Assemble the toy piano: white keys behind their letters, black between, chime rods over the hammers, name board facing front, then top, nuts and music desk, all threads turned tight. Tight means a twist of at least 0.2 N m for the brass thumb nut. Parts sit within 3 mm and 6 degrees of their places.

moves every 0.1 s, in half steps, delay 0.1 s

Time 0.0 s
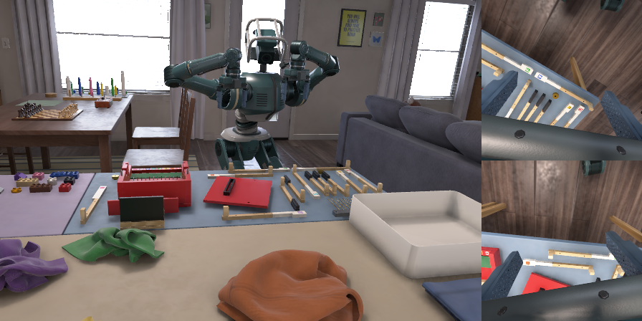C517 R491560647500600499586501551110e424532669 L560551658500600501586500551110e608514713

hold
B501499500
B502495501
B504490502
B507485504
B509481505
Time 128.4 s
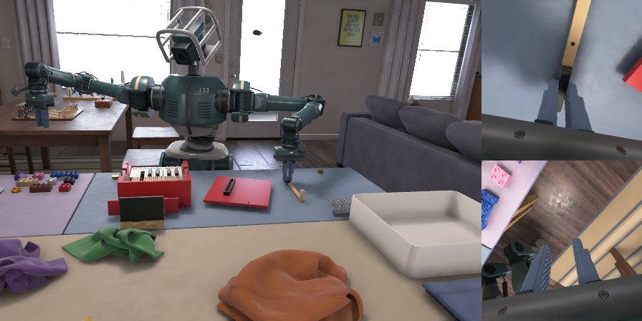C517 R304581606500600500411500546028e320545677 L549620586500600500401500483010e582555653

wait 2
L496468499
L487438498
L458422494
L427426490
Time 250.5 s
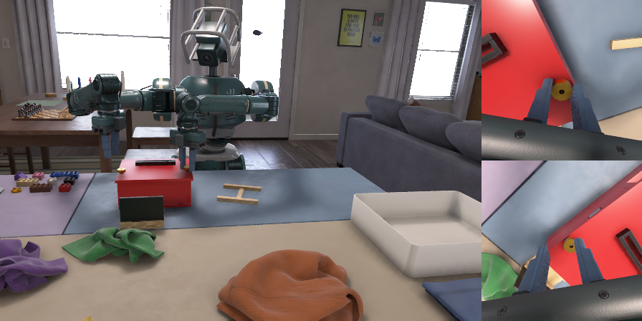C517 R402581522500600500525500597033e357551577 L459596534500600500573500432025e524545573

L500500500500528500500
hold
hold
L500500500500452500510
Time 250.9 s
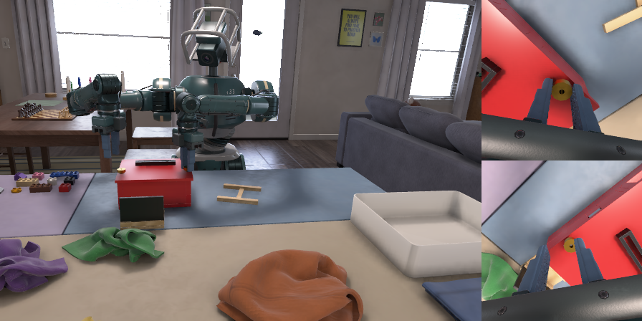C517 R402581522500600500525500597033e357551577 L459596534500600500571500430025e524545573

L500500500500404500508
L500500500500380500500
L500500500500376500500
L500500500500378500500
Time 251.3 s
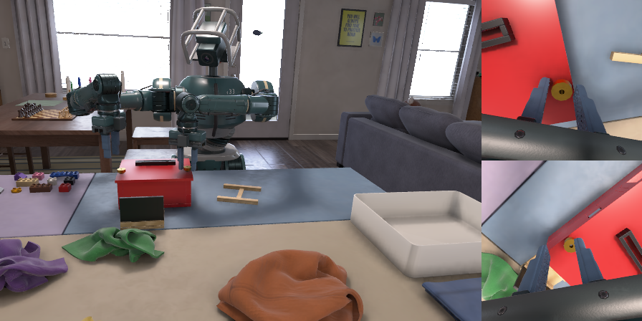C517 R402581522500600500525500597033e357551577 L459596534500600500600500497033e523544573

L500500500498378502500
L500500500498378502500
L502500500500378502500
L500500500500378500500
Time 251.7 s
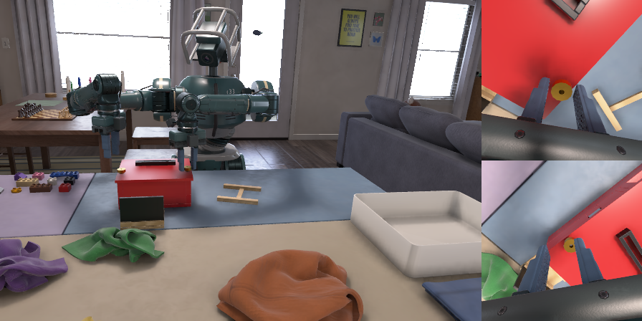C517 R402581522500600500525500597033e357551577 L459596534500600500567500574033e524543573

L500500500500376500500
L500500500500378502500
L500500500500378502500
L500500500500376500500
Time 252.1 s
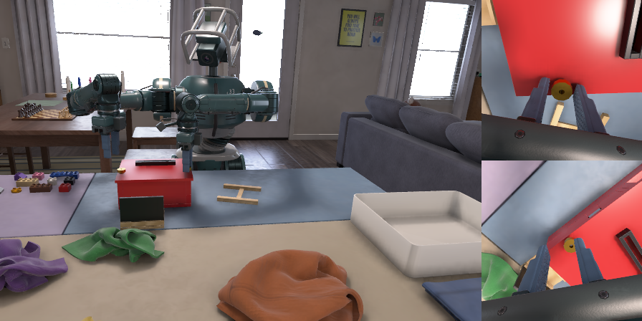C517 R402581522500600500525500597033e357551577 L459596534500600500485500599033e524542573

L500500500500378500500
L500500500498378500500
L500500500498378500500
L500500500500378502500
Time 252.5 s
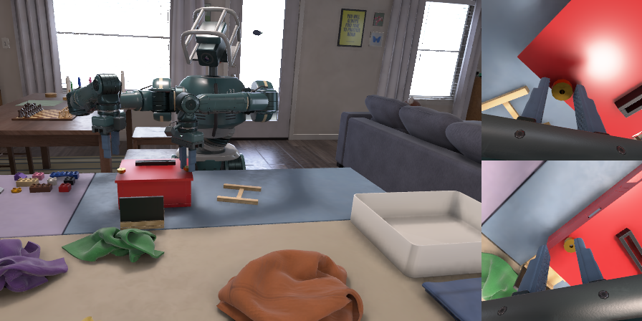C517 R402581522500600500525500597033e357551577 L459596534501600500414501551033e523541573

L500500500500378502500
L500500500500376500500
L500500500500376500500
L500500500500378500500
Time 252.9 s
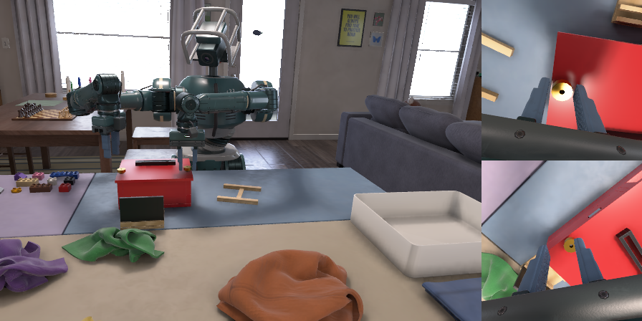C517 R402581522500600500525500597033e357551577 L459596534501600500406501467033e523540574

L500500500500378502500
L498500500498378502500
L500500500498378500500
L500500502500378500500
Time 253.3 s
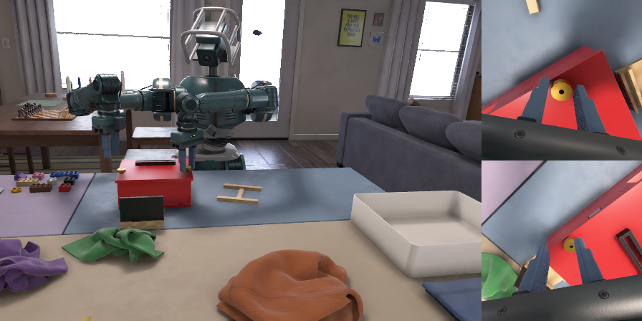C517 R402581522500600500525500597033e357551577 L459596534500600500465500406033e523538574

L500500500500392502467
L500500500500476500500
L500500500502564500500
L500500500502612498500
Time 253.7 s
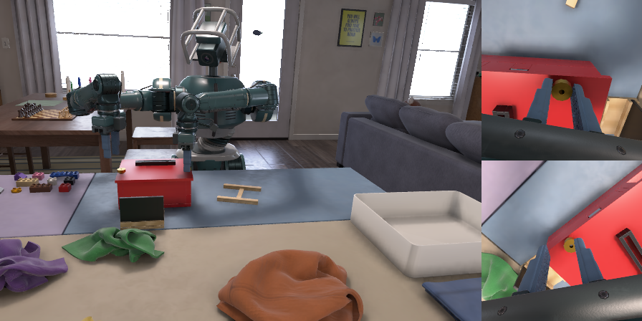C517 R402581522500600500525500597033e357551577 L459596534500600500486500401025e523538574

L500500500500622500500
L500500500500624500500
L500500500500622500500
L500500500500624498500
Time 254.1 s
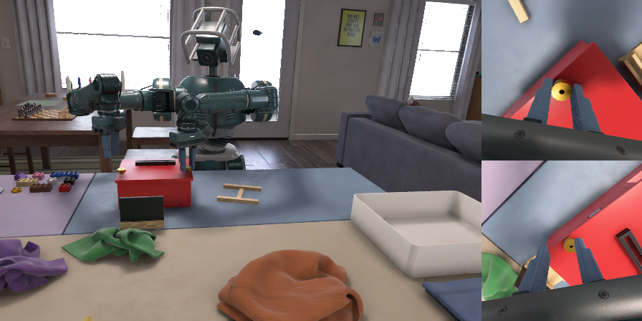C517 R402581522500600500525500597033e357551577 L459596534500600500410500457025e523540574

L500500500500622498500
L500500500500622498500
L500500500500624498500
L500500500500624498500
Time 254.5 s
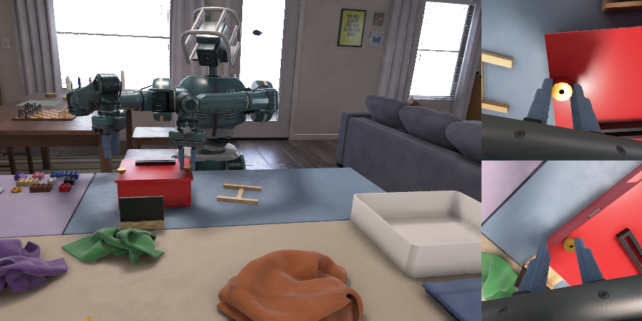C517 R402581522500600500525500597033e357551577 L459596534500600500405500532025e523541573

L500500500500622498500
L500500500500622498500
L500500500500624498500
L500500500500622498500
